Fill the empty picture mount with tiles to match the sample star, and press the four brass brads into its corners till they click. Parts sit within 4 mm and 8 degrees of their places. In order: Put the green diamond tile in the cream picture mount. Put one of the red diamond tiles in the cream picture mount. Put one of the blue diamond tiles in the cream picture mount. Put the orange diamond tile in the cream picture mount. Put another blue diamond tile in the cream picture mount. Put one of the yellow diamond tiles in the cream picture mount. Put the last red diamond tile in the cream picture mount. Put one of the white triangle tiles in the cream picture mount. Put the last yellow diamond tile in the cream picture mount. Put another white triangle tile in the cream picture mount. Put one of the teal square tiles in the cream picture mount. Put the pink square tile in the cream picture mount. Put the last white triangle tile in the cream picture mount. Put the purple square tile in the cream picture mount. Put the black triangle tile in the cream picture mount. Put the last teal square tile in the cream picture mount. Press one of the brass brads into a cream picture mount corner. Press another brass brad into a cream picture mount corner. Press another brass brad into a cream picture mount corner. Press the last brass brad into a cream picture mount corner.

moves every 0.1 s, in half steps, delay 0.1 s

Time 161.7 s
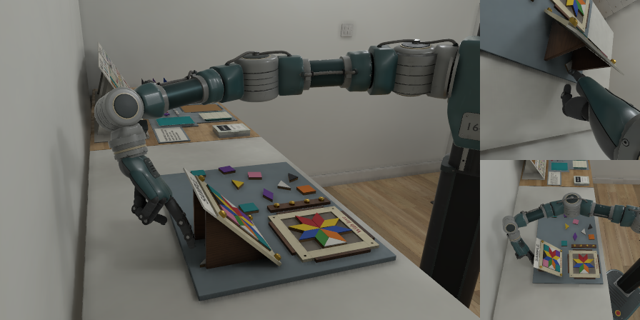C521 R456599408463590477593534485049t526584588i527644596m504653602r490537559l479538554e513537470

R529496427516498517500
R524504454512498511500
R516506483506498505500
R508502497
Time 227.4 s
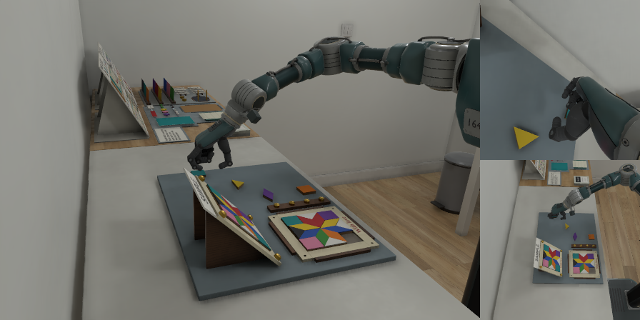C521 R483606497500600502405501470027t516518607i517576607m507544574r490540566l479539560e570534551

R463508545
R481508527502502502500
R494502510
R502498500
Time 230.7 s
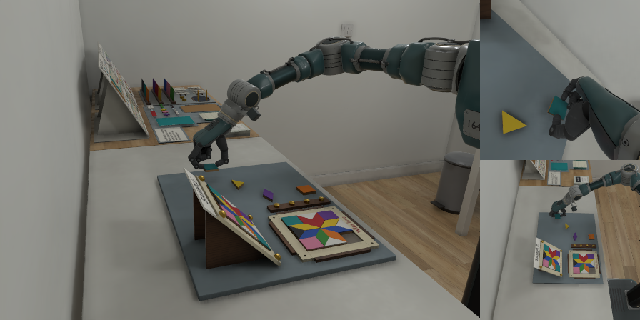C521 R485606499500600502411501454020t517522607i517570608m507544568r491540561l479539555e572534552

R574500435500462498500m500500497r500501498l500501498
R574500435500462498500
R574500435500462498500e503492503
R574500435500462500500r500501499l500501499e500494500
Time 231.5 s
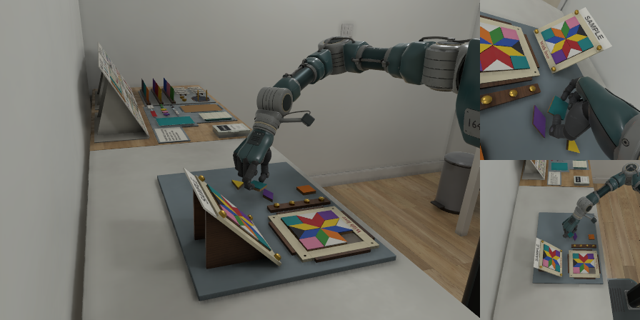C521 R516606471500600502451501413020t517522607i517570608m507544564r490542558l478541552e574533554

R574500435500462500500
R574500435500462500500
R574500435500462498500e470500474
R574498435500462498500
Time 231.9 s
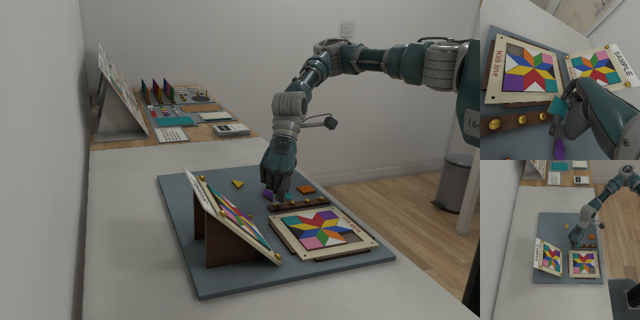C521 R532607457499600502479502402020t517522607i517570608m507544564r490542558l478541552e570535551

R572498435500462500500
R574500437502462500500
R574500435502462500500
R574502435500462498500
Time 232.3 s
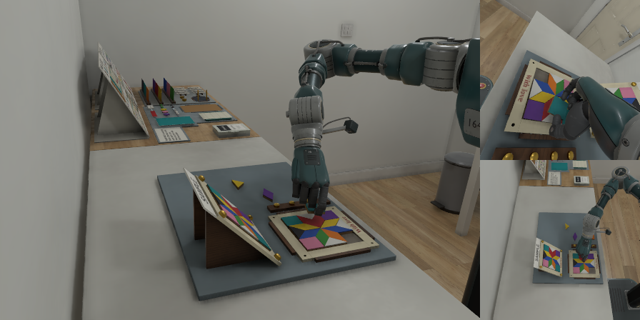C521 R545606444499600502504502400020t517522607i517570608m507544564r490542558l478541552e562535543

R574506435500464498500e457508442
R564512445500472500500e462504445
R546516459500484500500
R527514476500494500500
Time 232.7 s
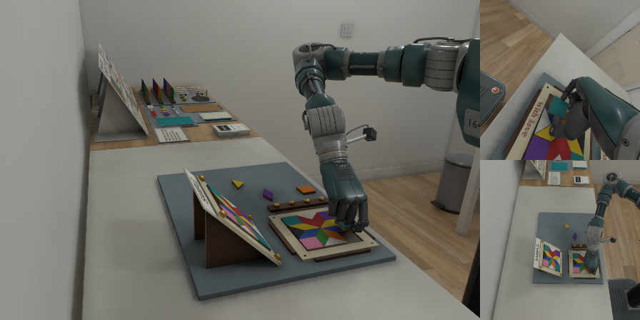C521 R561609430499600502531502405020t517522607i517570608m507544564r490542558l478541552e552537530

R514506491
R506502499
R502500500
hold
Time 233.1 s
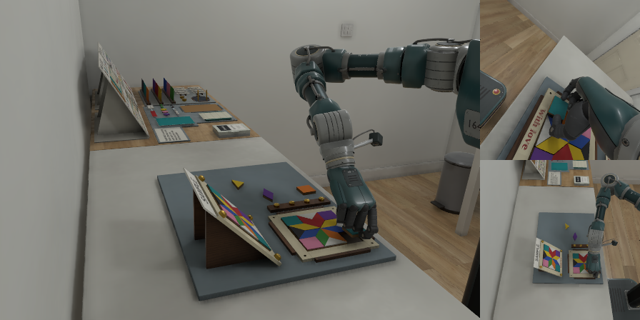C521 R563610428499600502532502405020t517522607i517570608m507544564r490542558l478541552e550538527

hold
R499504496507500496500
R498508492513500493500
R500508492511500496500
R502508498
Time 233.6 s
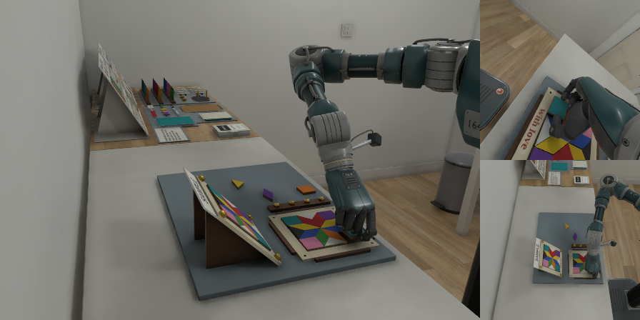C521 R563611428501600506532505405020t517522607i517570608m507544564r490542558l478541552e549538524

R502506502
R500504502
R496502501
R494500501
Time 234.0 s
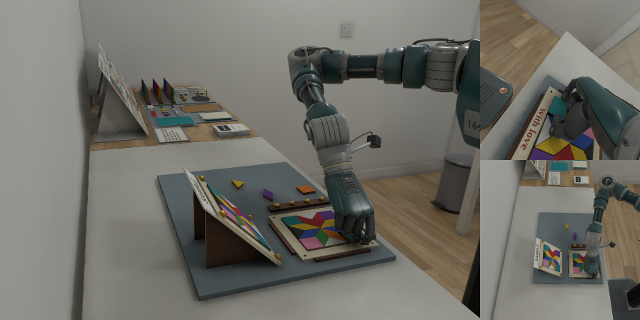C521 R563612427503600509532508406020t517522607i517570608m507544564r490542558l478541552e548539523

hold
hold
hold
R502500500
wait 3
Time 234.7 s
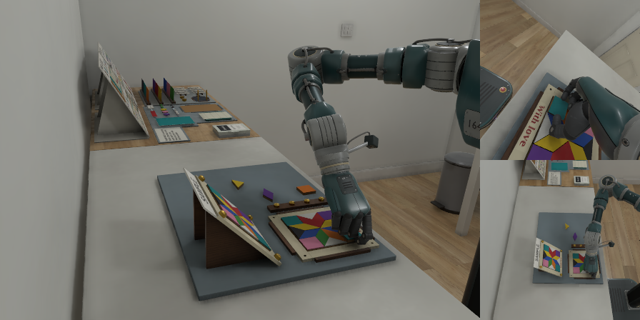C521 R561613428503600509532508406020t517522607i517570608m507544564r490542558l478541552e549539523

Rt500502499i500498500
Rt500499500i500499500
Ri500501500
Rt500498500i500502500
Rt500497500i500503500
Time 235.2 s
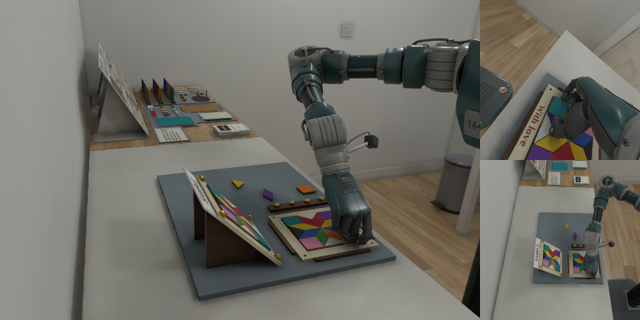C521 R561613428503600509532508406021t517521607i517570608m507544564r490542558l478541552e549539523

Rt499496500i499505500m500499504r500500502l500499501
Rt499498500m500500506l500500503
Rm500500506r500499506l500499504
R500492500m500500505l500499502
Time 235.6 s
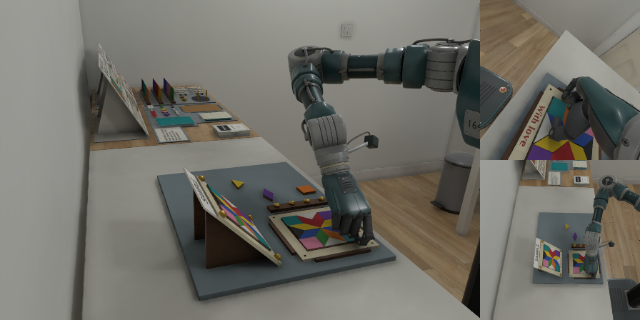C521 R561613428503600509532508406026t517518607i517575608m507543568r490542559l478541553e549539523

R495478505m500500504r500499505l501498504
R479470519498500502500
R457476540497500503500
R438486554494500501500l500500502
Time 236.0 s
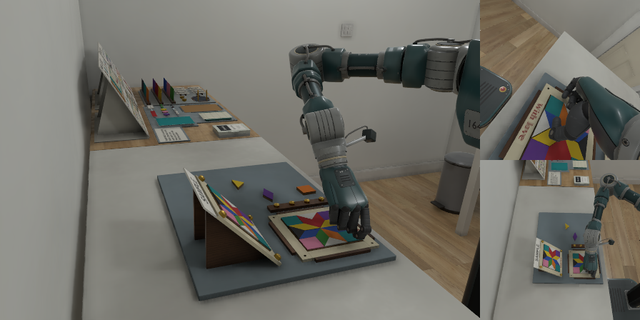C521 R559609430502600509532508406027t516518607i516576608m507544574r491540565l479539558e550537526

R428494563494500501500
R426498563497500503500e532498544
R426498563497498503500e526494533
R430500562497498503500
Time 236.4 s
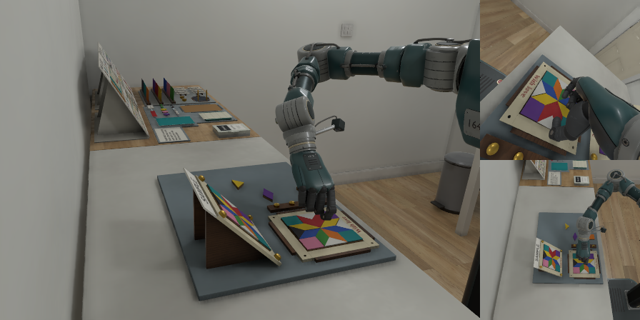C521 R544607443501600504532504405027t516518607i516576608m507544574r490540566l479539560e557537537

R433502559497500503500
R443502549496500501500
R461504535
R478504519
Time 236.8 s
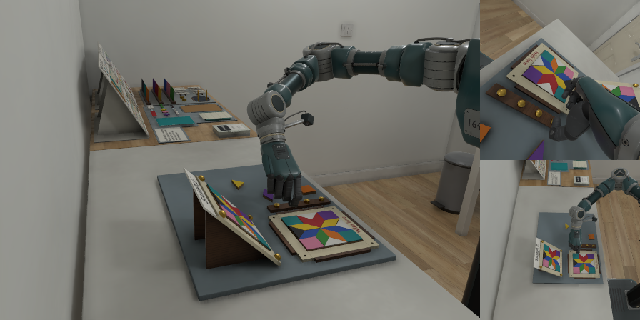C521 R529607456500600501533501406027t516518607i516576608m507544574r490540566l479539560e561537542

hold
hold
R502498498
R502498500500500502500
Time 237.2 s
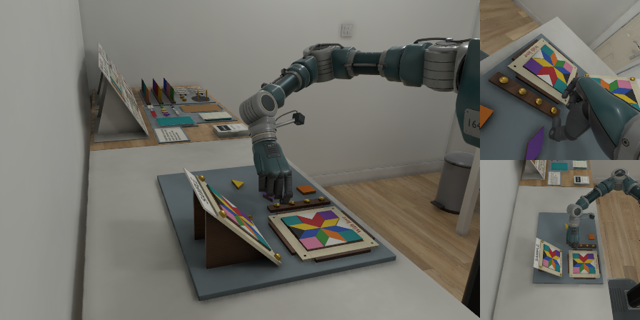C521 R526608459500600501533501406027t516518607i516576608m507544574r490540566l479539560e562538542

hold
hold
R504510499t501505500i501495500
R504520499
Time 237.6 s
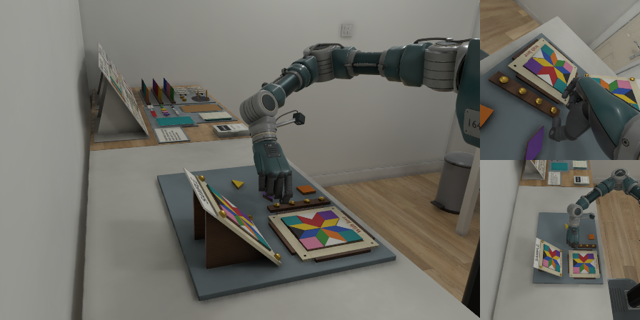C521 R526608459499600501533501406027t516518607i516576608m507544574r490540566l479539560e562537543

R504524501i500495500
R502520502i500495500
R502512500
Rt500502500
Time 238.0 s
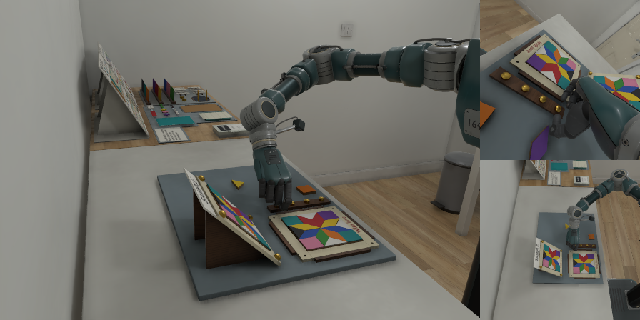C521 R526613459500600501533501406019t517523607i517569608m507544574r490540566l479539560e562539542

R504500499500500500500t500503500
Rt499500499i500498499
R502498500t500502498i501496498m500500498r500500498l500501498
Rt500500499i500499500m499500500r499500500l501500500
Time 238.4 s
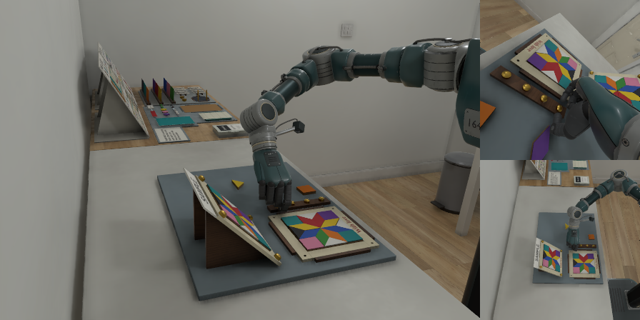C521 R526613459500600501533501406015t517525607i517567608m507544574r490540566l479539560e562540542

Rt500503500i500499500m500500499r500500499l500500499
R502498498t500501501i499502501m500500501r500500501l500500501
Rm500500501
hold
R502498500i500501500
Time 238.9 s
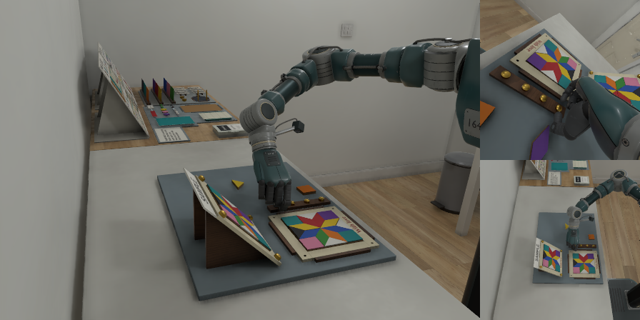C521 R526613459500600501533501406013t517527606i517566608m506544574r490540566l478539560e562539542

hold
Rt501505500i501495500
hold
Ri500495500
Rt500502500i500495500
Ri501495500
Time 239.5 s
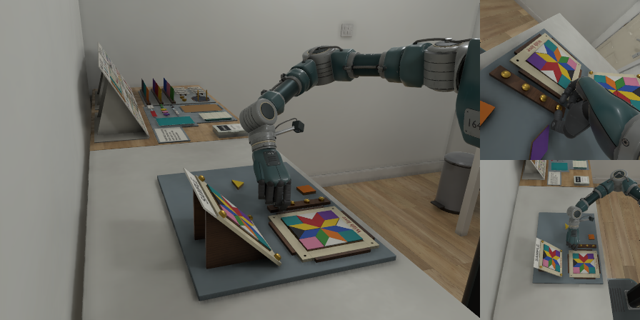C521 R526613459500600501533501406007t518531606i518563608m506544574r490540566l478539560e562539542

Rt500502500i501495500
Rt500503500i501495500
Rt500502500i500497500
Rt500501498i500498498l500500499
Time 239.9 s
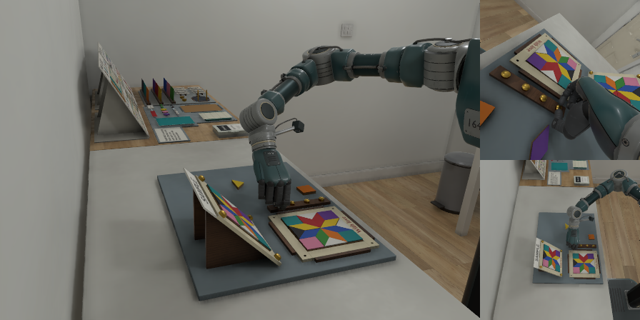C521 R526613459500600501533501406002t518533607i519557609m506544574r490540566l478539560e562539542

Rt500503497i500496497m500500497r500500497l501500497
R502496500
R502490500t500504498i501495498m500500497r500500497l501500497
R503478493m500500497r500500497l500500498e498490498
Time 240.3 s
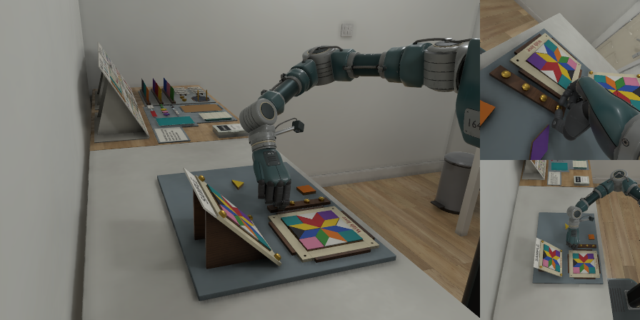C521 R526613459500600501533501406002t518533606i518557608m506544572r490540563l479539557e562539542

R501466487m500500497r500500497l500500498e492484493
R498472470m500500497r500500497l500500498
R493490446
R491506441m500500497r500501498l500501498
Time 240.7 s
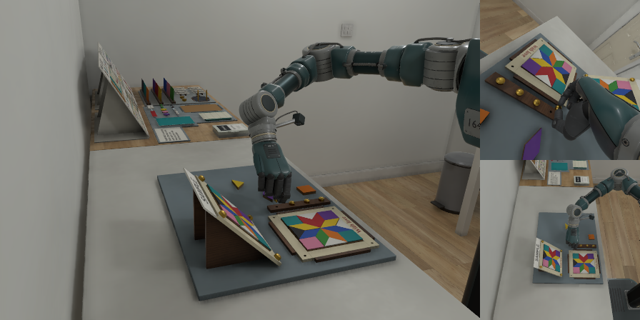C521 R526607456500600501533501406002t518533607i518557609m506544568r490540560l479539554e560537541

R495514456
R499512478
Rm500501499r499501499l500501499
hold
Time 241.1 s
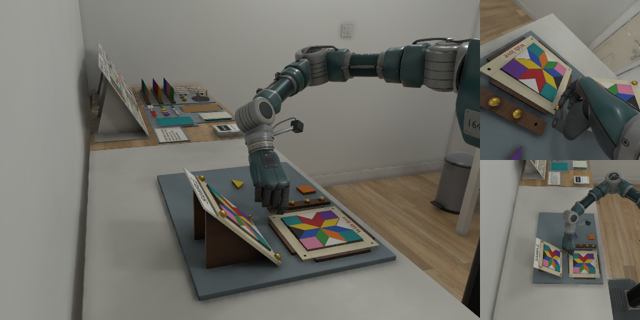C521 R524610447500600501533501406002t518533607i518557609m506544565r491541558l479540553e555539534

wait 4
R504500499
hold
R504500499
hold
hold
R500504498
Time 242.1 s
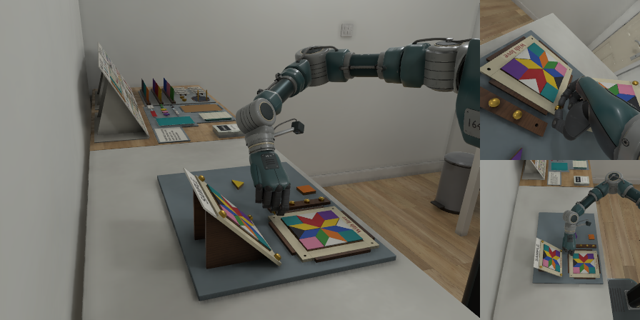C521 R524610447500600501533501406002t518533607i518557609m506545564r490541557l478541552e555539534

R499508496
R501506496
R502504498
R502504500500500500500
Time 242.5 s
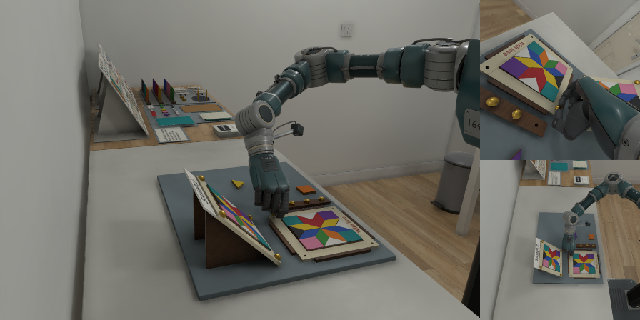C521 R524611446500600501533501406002t518533607i518557609m506545564r490541557l478541552e555540533

R502506500
hold
hold
hold
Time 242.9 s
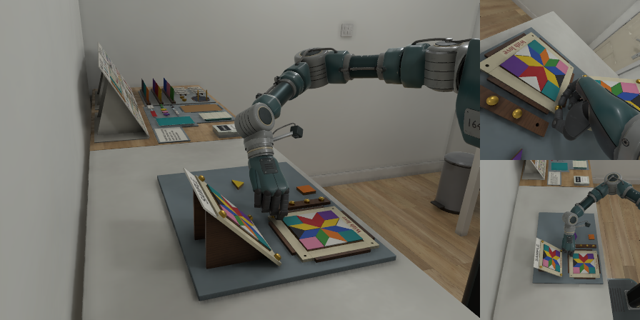C521 R523613446500600501533501406002t518533607i518557609m506545564r490541557l478541552e555540533

R502502500t501507497i502491495m500500501l501500501
R502504500t501512494i503487492r500501500
R502506498t501514492i503485490m500500499l501500500
R502510500t501515492r500501499l500500499
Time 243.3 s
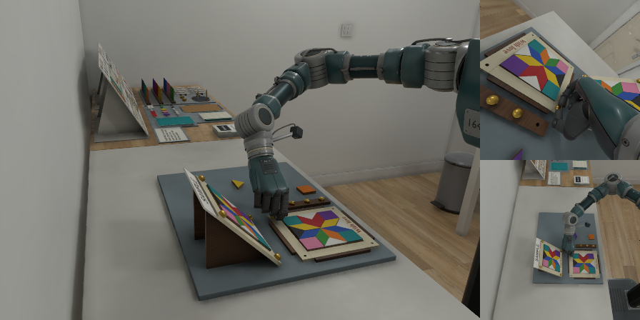C521 R523613446500600501533501406002t518533607i518557608m506545565r490542558l479541553e555540533

R504514499m500500498
R504518499r500501498
hold
hold
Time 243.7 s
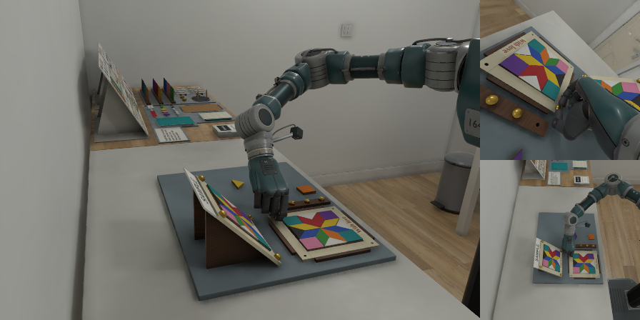C521 R523613446500600500533500406003t518533607i518557608m506545563r490543557l478541552e554541533

R502508500
R504502499
hold
R504502499
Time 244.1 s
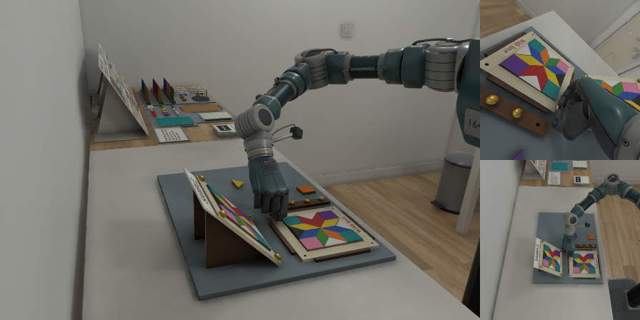C521 R523613446500600501533501406002t518533607i518557608m506545563r490543556l478541551e554541533

hold
hold
R504498499
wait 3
Rt500509495i502490494
Rt500502499i500498499
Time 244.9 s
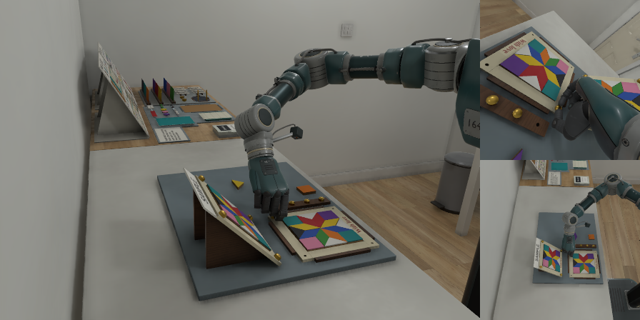C521 R523613446500600501533501406002t518533607i518557609m506545563r490543556l478541551e555541533

Rt500499500i500501500
Rt500498500i500502500
Rt500497501i500503500
Rt500495500i499507500m500499503r500498502l500499502
Rt500494499i499509499m500499507r500499504l501497503
Rt500497499m500498507r500497504l501499505
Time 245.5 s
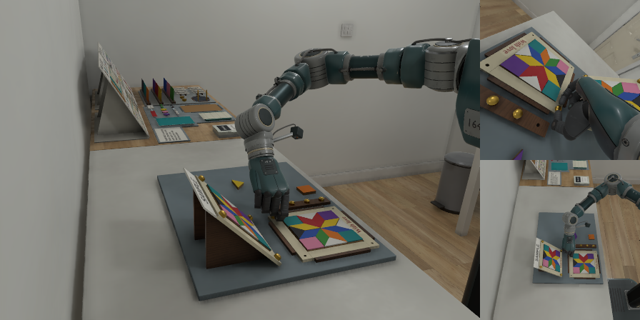C521 R524613446500600501533501406006t517531608i518559609m506545563r490543556l478541551e555541533

Rm500500506r500499505l500499503
Rm500500504r500500504l500499503
R502494500m500501503r500500504l500500502
R504482501r500500502l501500502
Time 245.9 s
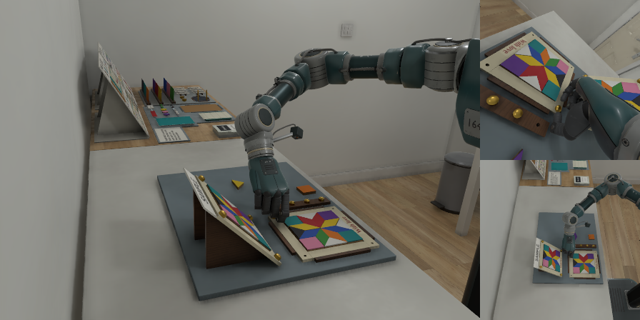C521 R524613446500600501533501406014t517526606i517567608m506543571r490540562l478539556e555541533

R513474512r500500502
R528474533m500500501l500500502
R540480551
R545490558
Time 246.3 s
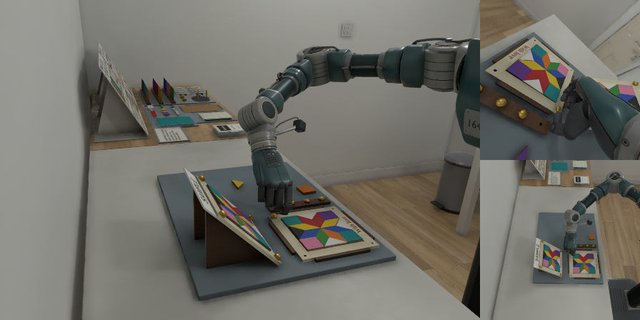C521 R526609450500600501533501406014t517527606i517568608m506544574r490540565l479539559e558539537

R544500552i500499500
R533504538
R521506522
R510504508
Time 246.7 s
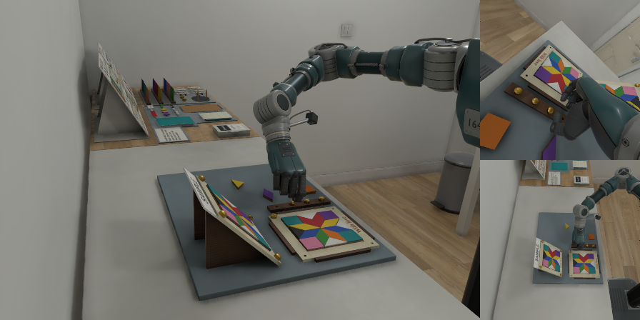C521 R535608461499600500533501406014t518527606i517567608m506543574r490541566l478539560e567538548

R504500501
hold
hold
R502508498
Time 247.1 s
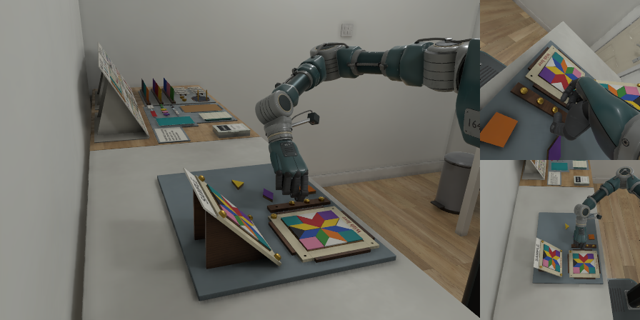C521 R536608462500600501533501406014t518527606i517567608m506543574r490541566l478539560e568538549

R502518498
R502522498
R504520499
R504512499
